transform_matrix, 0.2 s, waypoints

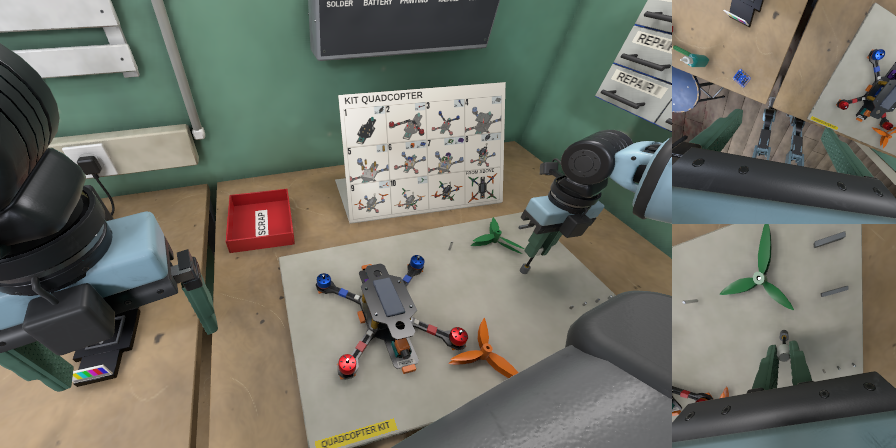R 384 -576 901, 0 0 -100, -23 -97 0, 16. L 360 68 1097, 0 0 -100, 0 -100 0, 110. Base. Head -25 43. Camera 163 -35 1369, 66 -31 -68, -42 -91 0
right matrix: 0.974 -0.227 0.003 0.384 -0.227 -0.974 0.001 -0.576 0.003 -0.002 -1.000 0.901; gripper: 0.016
left matrix: 1.000 0.002 0.002 0.360 0.002 -1.000 -0.001 0.068 0.002 0.001 -1.000 1.097; gripper: 0.110
base: 0.000 0.000 0.000
head: -0.435 0.752

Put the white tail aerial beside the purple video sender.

right matrix: 0.974 -0.227 0.003 0.385 -0.227 -0.974 0.001 -0.573 0.003 -0.002 -1.000 0.922; gripper: 0.000
left matrix: 1.000 0.002 0.002 0.359 0.002 -1.000 -0.001 0.068 0.002 0.001 -1.000 1.097
